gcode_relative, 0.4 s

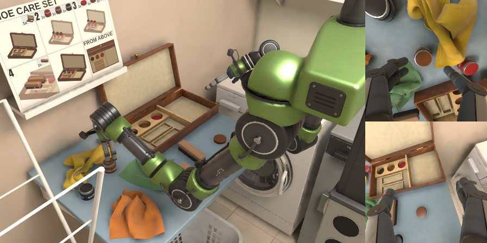R 528 -240 1102, 64 0 -77, -14 -98 -11, 126, tips 0 -75 146, 12 74 147, -12 74 147. L 681 249 968, 10 -5 -99, 90 -42 11, 72, tips 0 45 146, 12 -44 147, -12 -44 147. Base. Camera -179 808 1815, 53 -61 -59, -75 -66 -1

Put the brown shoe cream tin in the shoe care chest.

T2 G91 G1 X-0.7 Y0.8 Z-19.8 A0.0 B0.0 C0.0 S71.9
